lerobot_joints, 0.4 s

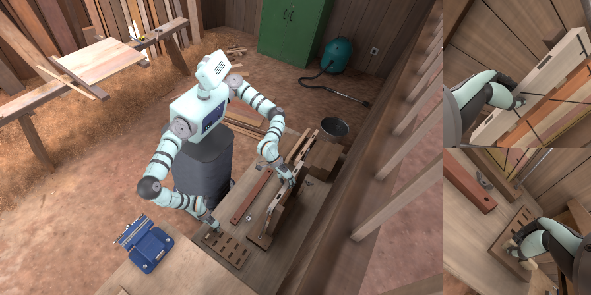R joints 72 88 -116 121 8 -43 124, 394 -371 44, 0 0 -100, 100 0 0, 8, tips 14 29 105, 18 50 106, 3 50 106. L joints 90 15 -58 78 66 -108 106, 597 -87 302, 18 1 -98, -98 2 -18, 17, tips 13 -33 104, 17 -63 106, 2 -63 106. Torso joints 217. Base. Camera 710 -736 1286, -38 51 -77, 80 60 0
{"right_j1.pos": 71.9, "right_j2.pos": 88.3, "right_j3.pos": -116.2, "right_j4.pos": 120.9, "right_j5.pos": 7.7, "right_j6.pos": -42.5, "right_j7.pos": 124.0, "right_grip.pos": 10, "right_thumb_x.pos": 13.7, "right_thumb_y.pos": 28.9, "right_thumb_z.pos": 105.1, "right_index_x.pos": 17.9, "right_index_y.pos": 50.0, "right_index_z.pos": 105.5, "right_middle_x.pos": 3.4, "right_middle_y.pos": 49.6, "right_middle_z.pos": 105.7, "left_j1.pos": 90.4, "left_j2.pos": 15.3, "left_j3.pos": -58.3, "left_j4.pos": 78.0, "left_j5.pos": 66.0, "left_j6.pos": -107.9, "left_j7.pos": 106.1, "left_grip.pos": 21, "left_thumb_x.pos": 12.5, "left_thumb_y.pos": -33.3, "left_thumb_z.pos": 104.5, "left_index_x.pos": 16.9, "left_index_y.pos": -63.1, "left_index_z.pos": 106.3, "left_middle_x.pos": 2.4, "left_middle_y.pos": -63.1, "left_middle_z.pos": 106.3, "t1.pos": 217.1, "forward.pos": 0.0, "left.pos": 0.0, "turn_left.pos": 0.0}

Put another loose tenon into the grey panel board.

{"right_j1.pos": 71.9, "right_j2.pos": 88.3, "right_j3.pos": -116.2, "right_j4.pos": 121.0, "right_j5.pos": 7.7, "right_j6.pos": -42.5, "right_j7.pos": 124.0, "right_grip.pos": 0, "right_thumb_x.pos": 12.6, "right_thumb_y.pos": 35.4, "right_thumb_z.pos": 102.2, "right_index_x.pos": 16.9, "right_index_y.pos": 45.9, "right_index_z.pos": 104.6, "right_middle_x.pos": 3.4, "right_middle_y.pos": 47.5, "right_middle_z.pos": 103.6, "left_j1.pos": 90.4, "left_j2.pos": 15.3, "left_j3.pos": -58.2, "left_j4.pos": 78.1, "left_j5.pos": 66.0, "left_j6.pos": -108.1, "left_j7.pos": 106.1, "left_grip.pos": 2, "left_thumb_x.pos": 12.8, "left_thumb_y.pos": -48.7, "left_thumb_z.pos": 98.1, "left_index_x.pos": 16.9, "left_index_y.pos": -54.2, "left_index_z.pos": 104.9, "left_middle_x.pos": 3.0, "left_middle_y.pos": -54.8, "left_middle_z.pos": 104.1, "t1.pos": 217.2, "forward.pos": 0.0, "left.pos": 0.0, "turn_left.pos": 0.0}
